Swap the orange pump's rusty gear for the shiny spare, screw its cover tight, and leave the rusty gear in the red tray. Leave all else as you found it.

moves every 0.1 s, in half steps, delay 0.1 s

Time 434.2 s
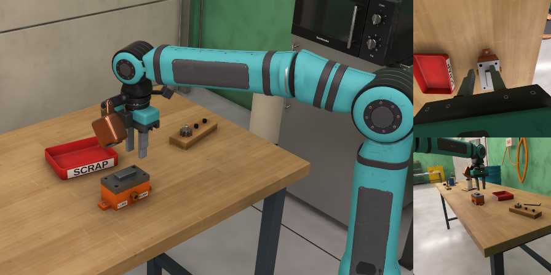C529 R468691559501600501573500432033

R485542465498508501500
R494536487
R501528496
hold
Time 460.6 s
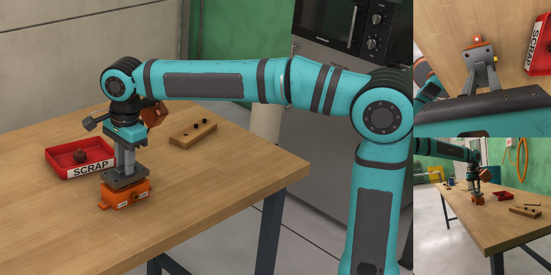C529 R463696551500600500432500573024

R504504499
R502504499
R502506499
R502504499
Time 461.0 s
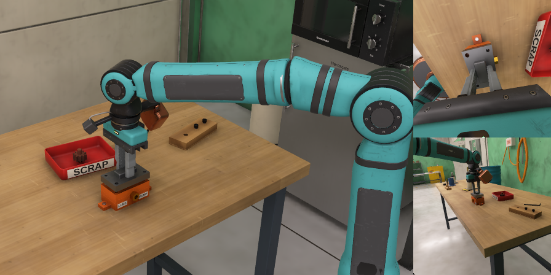C529 R464698551500600500432500573024

R502506499
R502508499
R502506499
hold
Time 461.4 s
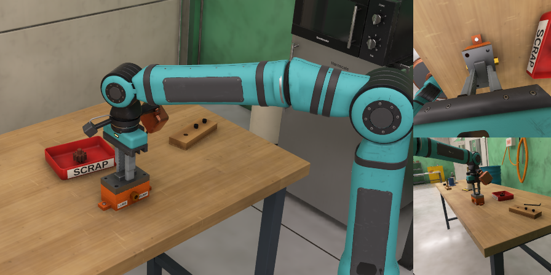C529 R464700551500600500432500573024

hold
R502494499
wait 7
R502494499500500500510
R502498499500500500506
R502498499
R503488501
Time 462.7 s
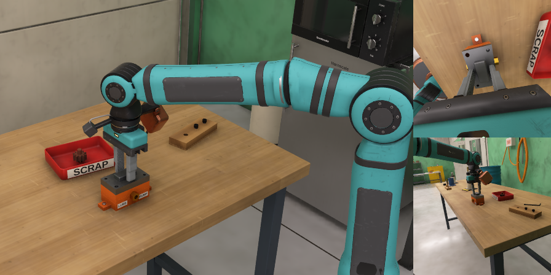C529 R464699551500600500432500573034

R504464505500498500500
R518448532500492500500
R539446571500484500500
R561460613500478500500
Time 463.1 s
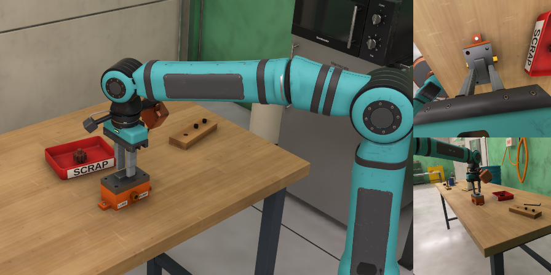C529 R464696552500600500431500572030

R573476638500474500500
R578488647500472500500
R579494649500470500500
R579498651502470499500
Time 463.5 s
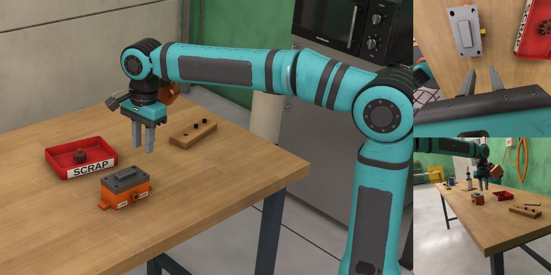C529 R474691571500600499422500563030

R579498651502470499500
R582500653502472499500
R581498651502472499500
R581498651502472499500
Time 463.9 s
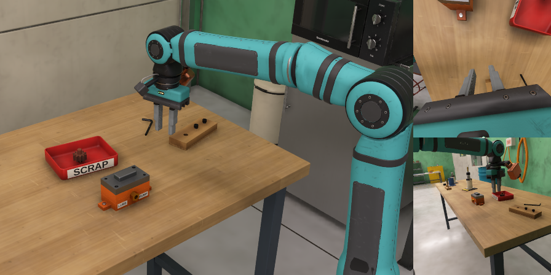C529 R486691595500600499413501549030

R579500651502470499500
R579502651502470499500
R581508651502472499500
R576524640502474499500
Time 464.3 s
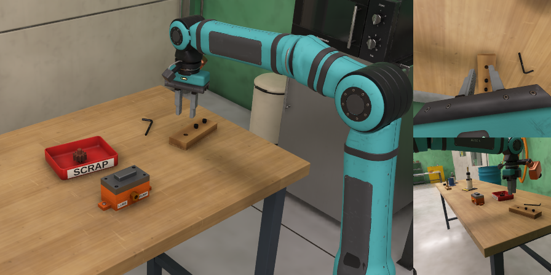C529 R499691619500600499406500534030

R566544622502474499500
R547556590502478499500
R530560556502482499500
R517550526
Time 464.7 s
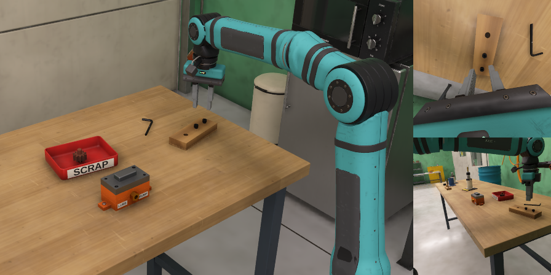C529 R510696640500600499402500520030

R507538508
R503524501
hold
hold
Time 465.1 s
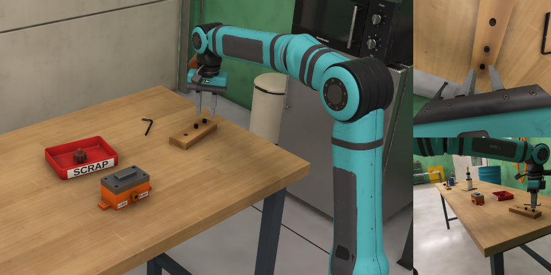C529 R512704644500600500401500516030

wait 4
R499496496
hold
hold
hold
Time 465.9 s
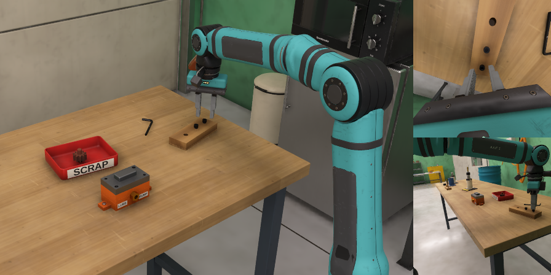C529 R511704644500600500401500516030

R501500496500500500494
R501508496
R500518494
R501520496
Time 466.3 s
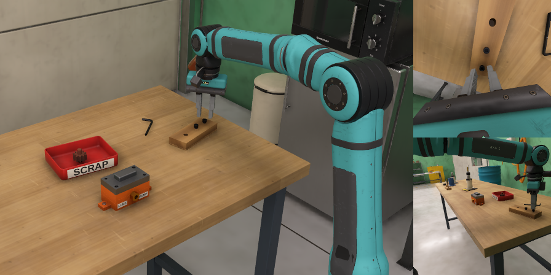C529 R511705643500600500401500516024

R501518496
R501510497
hold
hold
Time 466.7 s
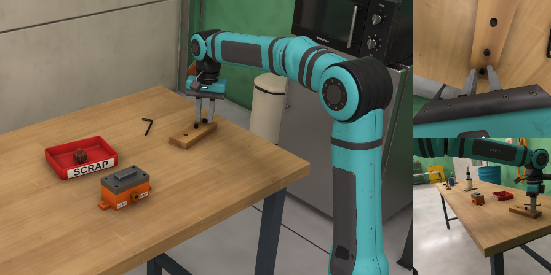C529 R511708643500600500401500516024

hold
R499498498500500500476
hold
hold
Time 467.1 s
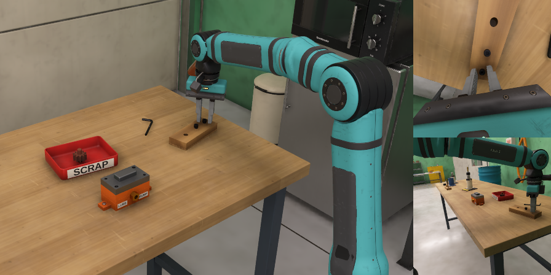C529 R511709643500600500401500516012

R501498497
R501494497
R501470497
R500438494
R491398480
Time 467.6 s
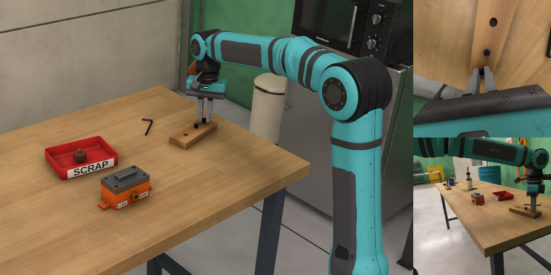C529 R511707643501600499401501516012

R483374459
R463384422
R446410387
R432446358
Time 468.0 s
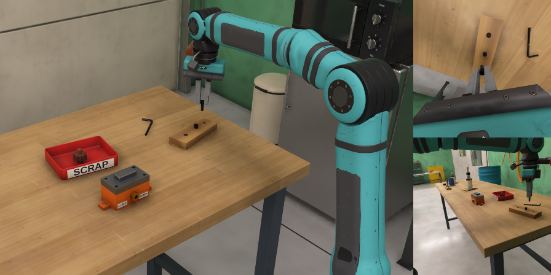C529 R508689636500600500401500516012

R426474345
R425488341
R422496340
R422498338
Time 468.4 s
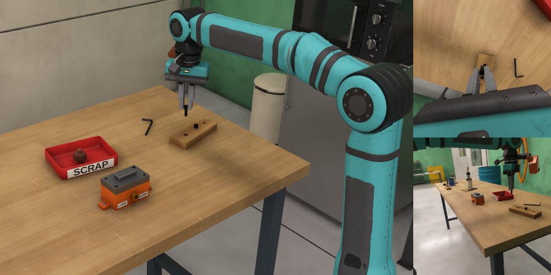C529 R496684612501600500401501516012

R422500338
R422498338
R422500338
R422498338
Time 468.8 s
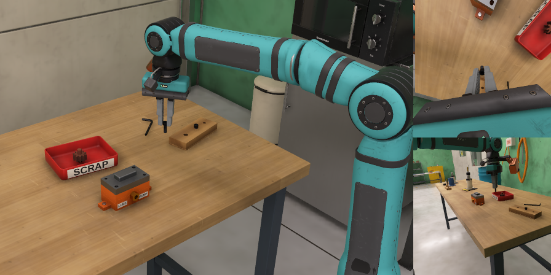C529 R483684587501600500401501516012

R422500340
R422500340
R425504341
R431508354
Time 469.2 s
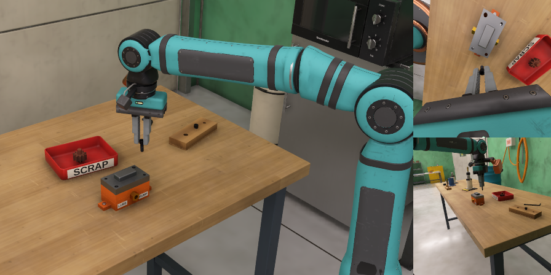C529 R470684562501600500401501516012

R439516372
R456524407
R471530440
R486530469
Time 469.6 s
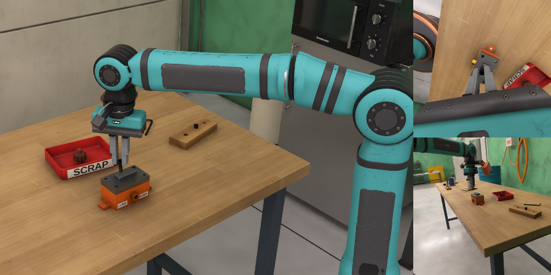C529 R461687542501600500401501516012

R494524487
R501514496
R502506499
hold
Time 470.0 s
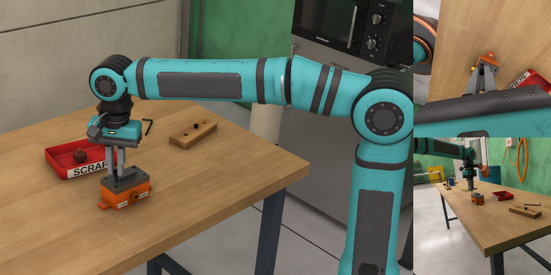C529 R460691539501600500401501516012

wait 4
R503498503
hold
hold
hold
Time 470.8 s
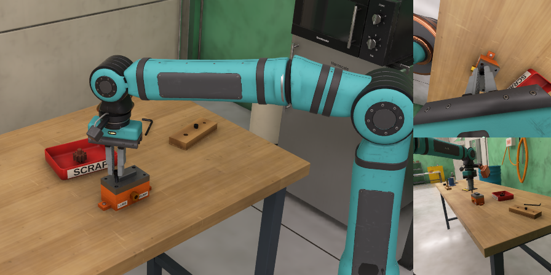C529 R460691540501600500401501516012

R502498499
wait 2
R502500499
R502506499
R501510497
R501512497
R502512499
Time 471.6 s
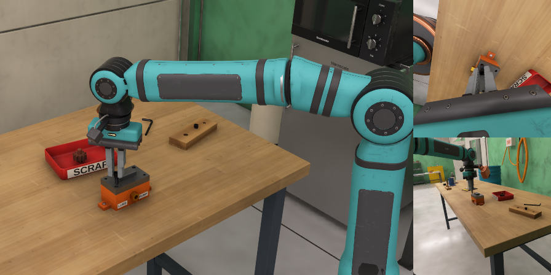C529 R460693540501600500401501516012

R502512499
R502514499
R502514499
R502514499
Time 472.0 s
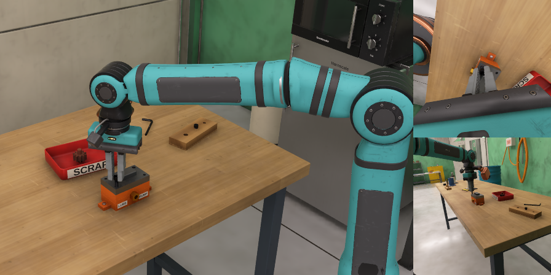C529 R460695540501600500401501516012

R502512499
R502512499
R502510499
R503508501
